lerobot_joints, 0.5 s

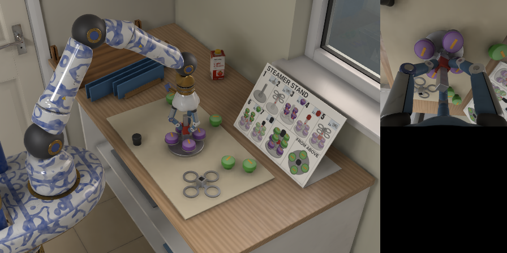R joints -14 31 -24 99 16 53 4, 533 -32 97, 1 1 -100, 93 -36 1, 25, tips 0 -21 146, 18 10 146, -19 10 146. Torso joints 508. Camera -224 -1160 1192, 44 64 -63, 82 -57 0
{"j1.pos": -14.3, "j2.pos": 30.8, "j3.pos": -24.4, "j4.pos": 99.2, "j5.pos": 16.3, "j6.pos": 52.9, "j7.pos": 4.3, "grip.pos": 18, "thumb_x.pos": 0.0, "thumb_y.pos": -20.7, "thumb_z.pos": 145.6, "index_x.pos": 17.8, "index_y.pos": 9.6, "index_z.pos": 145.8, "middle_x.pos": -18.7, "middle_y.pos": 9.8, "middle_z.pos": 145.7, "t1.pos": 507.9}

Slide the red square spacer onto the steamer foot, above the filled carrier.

{"j1.pos": -14.7, "j2.pos": 29.2, "j3.pos": -24.9, "j4.pos": 98.1, "j5.pos": 15.4, "j6.pos": 55.4, "j7.pos": 5.1, "grip.pos": 25, "thumb_x.pos": 0.0, "thumb_y.pos": -24.8, "thumb_z.pos": 145.8, "index_x.pos": 23.0, "index_y.pos": 13.3, "index_z.pos": 145.8, "middle_x.pos": -23.1, "middle_y.pos": 13.5, "middle_z.pos": 145.8, "t1.pos": 507.9}
